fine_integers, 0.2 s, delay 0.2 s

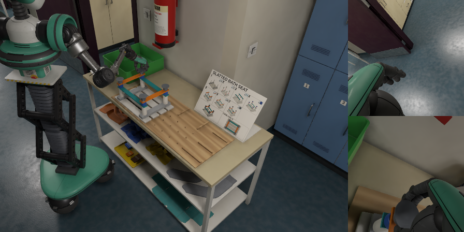R 376 -508 175, 1 1 -100, 54 -84 0, 28, tips 16 23 124, 25 67 125, 7 65 124, -10 42 56, -22 41 51. L 329 379 331, 0 0 -100, -100 -1 0, 96, tips 15 12 123, 21 -106 124, 4 -106 125, -13 -107 122, -28 -104 102. Base. Camera -1294 -976 1220, 76 10 -65, 15 -99 2
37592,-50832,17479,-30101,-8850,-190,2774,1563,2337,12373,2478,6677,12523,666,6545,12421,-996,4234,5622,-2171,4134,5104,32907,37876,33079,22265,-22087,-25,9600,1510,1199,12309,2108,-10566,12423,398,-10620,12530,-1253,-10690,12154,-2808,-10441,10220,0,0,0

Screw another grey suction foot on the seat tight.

37478,-50876,17553,-31237,2662,28,1363,1636,3017,12279,2379,6373,12422,671,6316,12317,-1044,4185,5679,-2099,4052,5168,32870,37830,33105,22265,-22088,-18,9600,1507,1196,12310,2112,-10563,12425,395,-10616,12531,-1257,-10692,12153,-2810,-10439,10221,1,8,-1
